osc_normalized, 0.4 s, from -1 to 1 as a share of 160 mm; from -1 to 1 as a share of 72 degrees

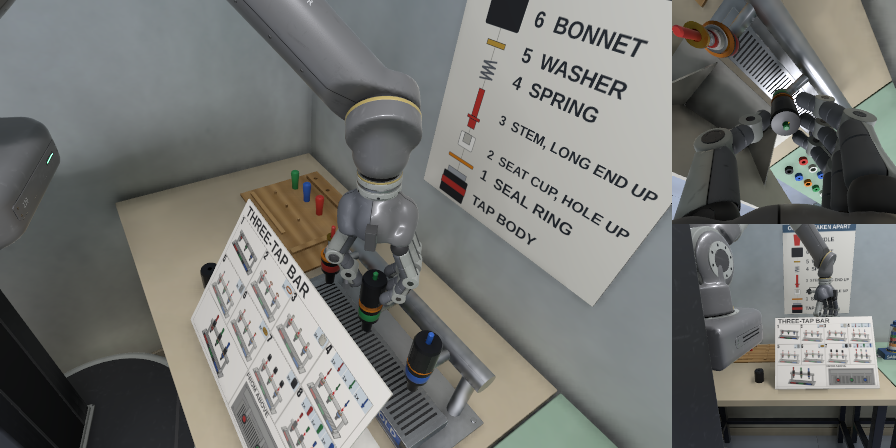R 665 -188 226, 8 -3 -100, 89 -45 8, 36, tips 0 -29 176, 30 24 177, 0 30 179, -30 24 177. Camera 473 -584 703, 22 73 -65, 97 -24 6

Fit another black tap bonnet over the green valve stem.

[-0.003, 0.004, -0.036, 0.000, 0.000, 0.000, 0.72, 0.000, 0.000, 0.000, 0.000, 0.000, 0.000, 0.000, 0.000, 0.000, 0.000, 0.000, 0.000]
